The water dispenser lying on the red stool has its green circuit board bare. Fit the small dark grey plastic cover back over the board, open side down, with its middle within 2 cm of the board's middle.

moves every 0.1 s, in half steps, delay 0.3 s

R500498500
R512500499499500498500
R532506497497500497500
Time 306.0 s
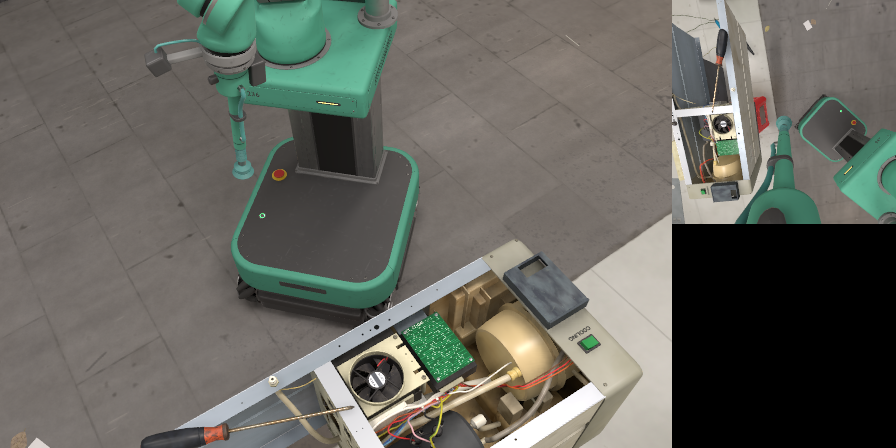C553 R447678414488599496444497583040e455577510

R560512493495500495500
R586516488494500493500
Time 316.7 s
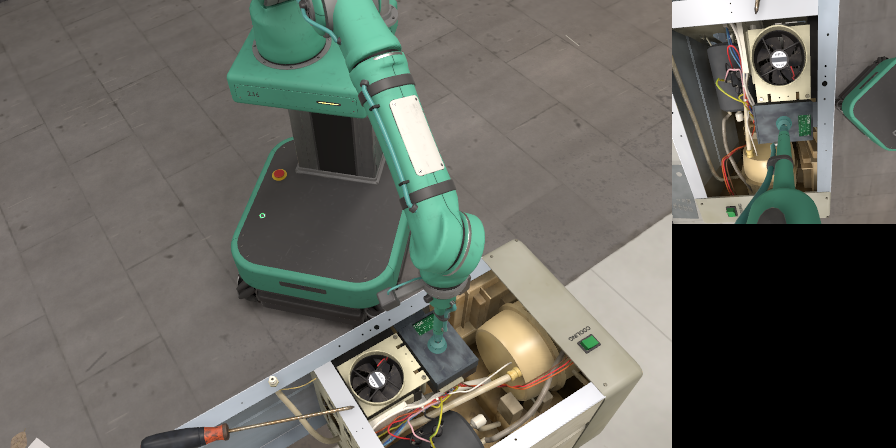C553 R519751374500600500443500582040e487633455

R499464502498500499500
R497450505488500495500
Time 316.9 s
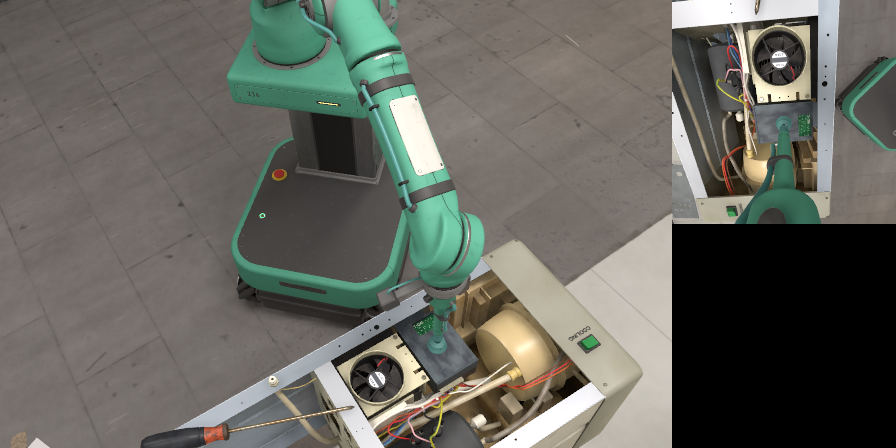C553 R519751374500600500443500582040e487632456

R495440512481500493500
R493436519477500492500
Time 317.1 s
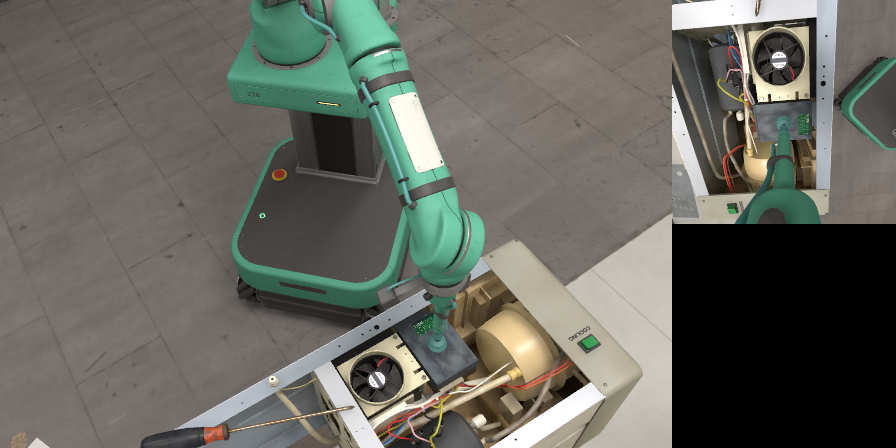C553 R519747374501600499443501582040e487630457

R491440526477500492500
R488444531476500490500
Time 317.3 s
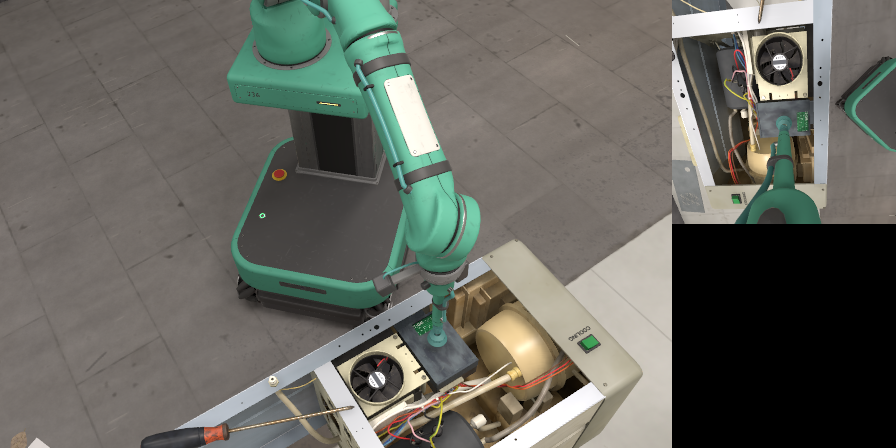C553 R518741375503600492443509582040e485621462

R485448535476500490500
R483452542479500492500
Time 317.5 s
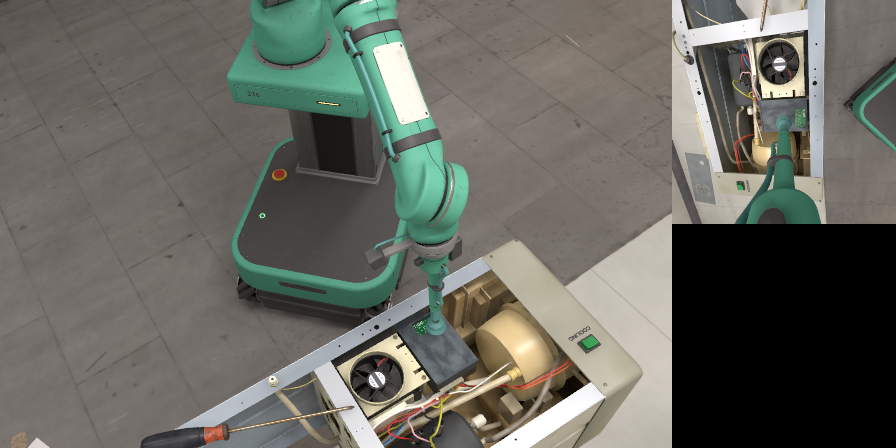C553 R518735377506598483443518580040e482612469

R484460540481500493500
R488470531486500494500
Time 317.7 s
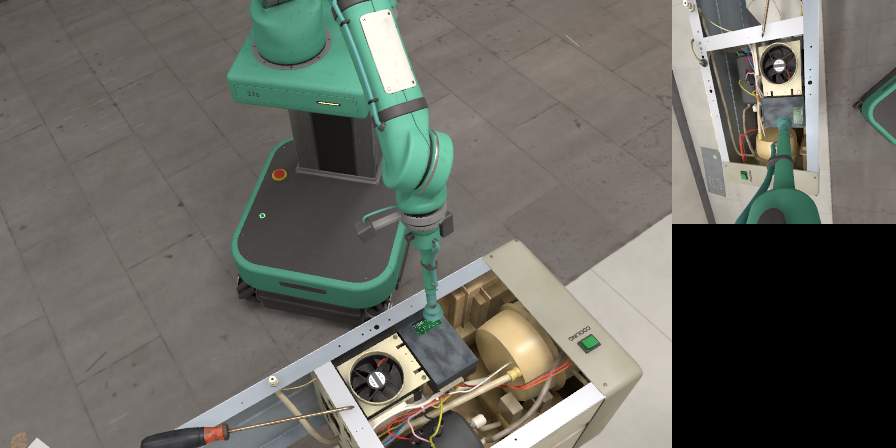C553 R516729381510596473444528578040e479604477

R491482519491500496500
hold
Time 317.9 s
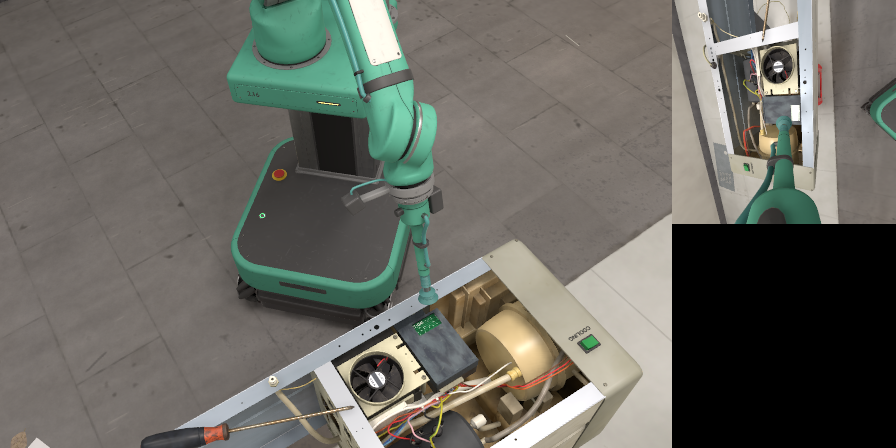C553 R515725386513593466445535576040e476598485

Re505476488
R500498500
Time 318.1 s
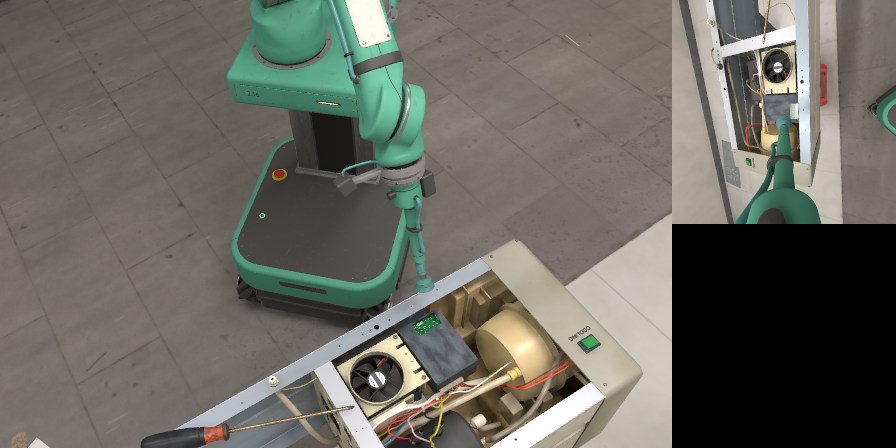C553 R514723387514592463446539575040e475596487

hold
hold
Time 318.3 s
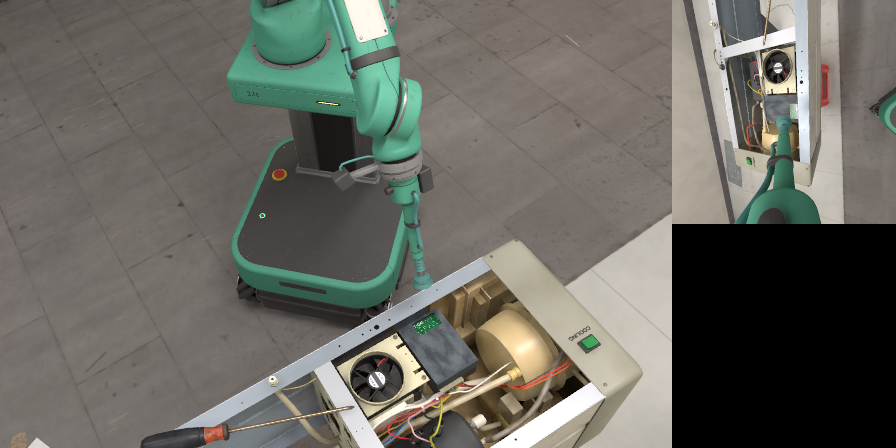C553 R514723388514591462446539574040e475595489

hold
hold
hold
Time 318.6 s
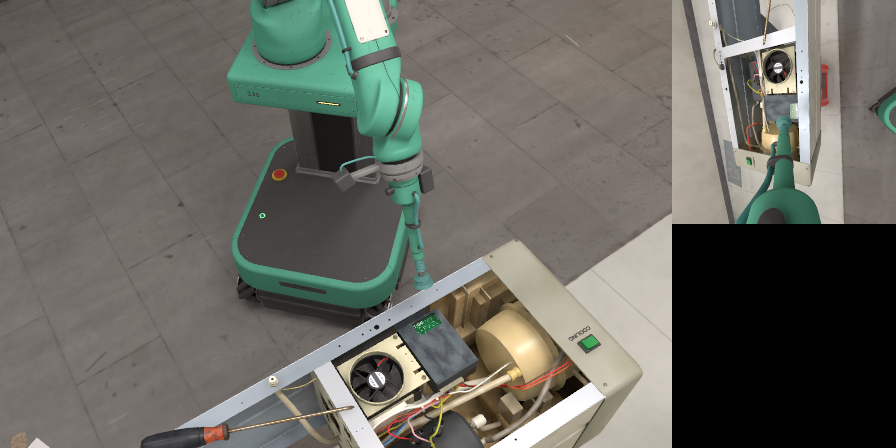C553 R514723388514592462446539574040e475595489

R499496502
hold
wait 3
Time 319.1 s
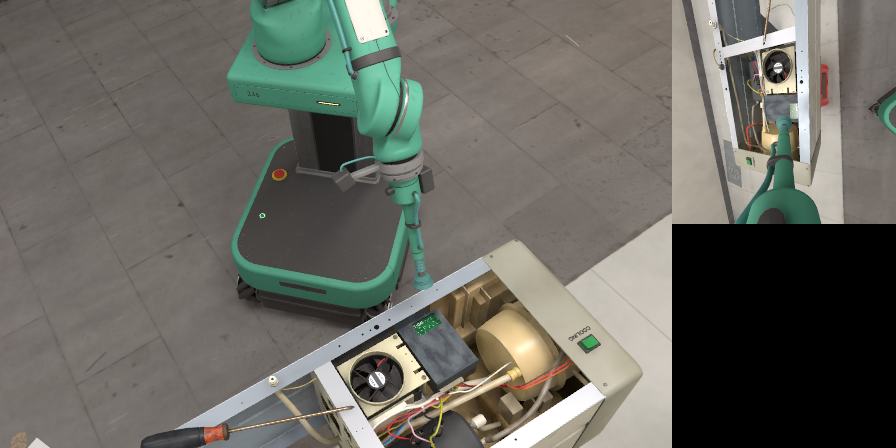C553 R514723388514592462446539574040e475595489

hold
hold
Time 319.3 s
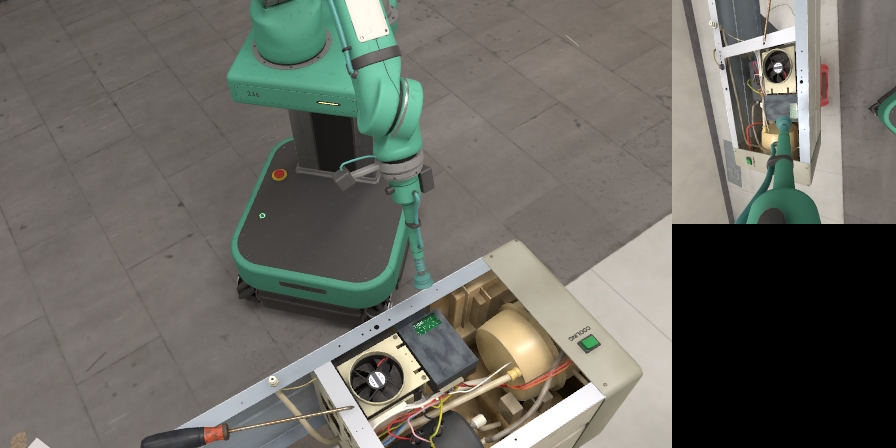C553 R514723388514592462446539574040e475595489

hold
hold
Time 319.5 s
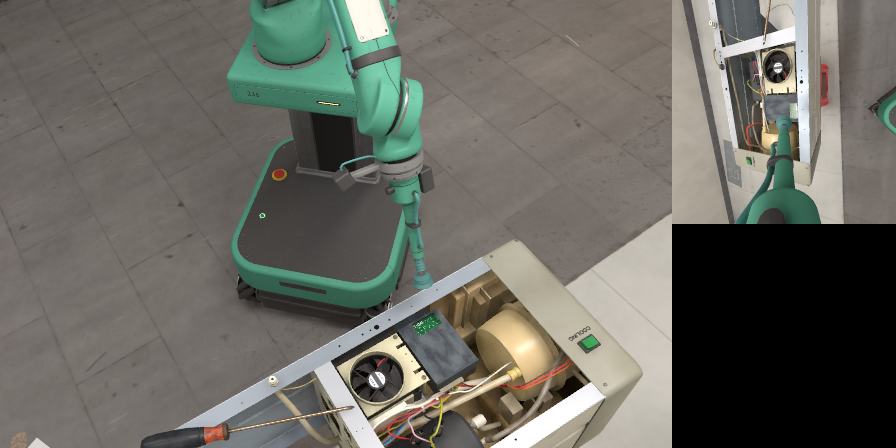C553 R514723388514592462446539574040e475595489

hold
hold
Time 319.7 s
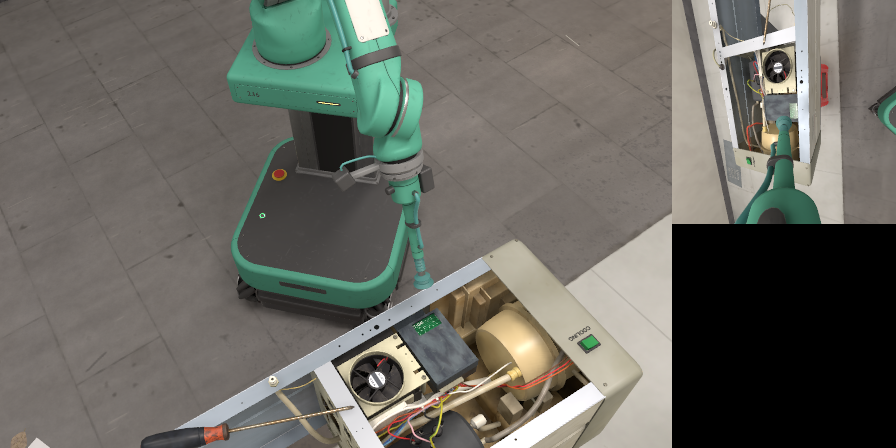C553 R514723388514592462446539574040e475595489

hold
hold
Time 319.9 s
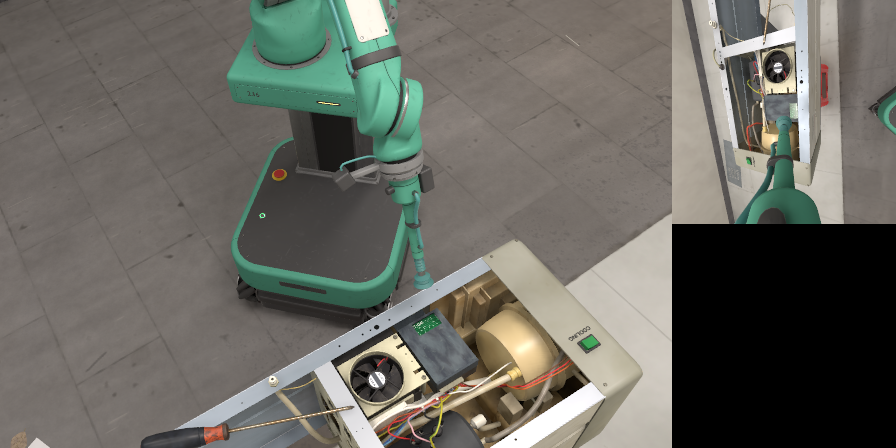C553 R514723388514592462446539574040e475595489

done
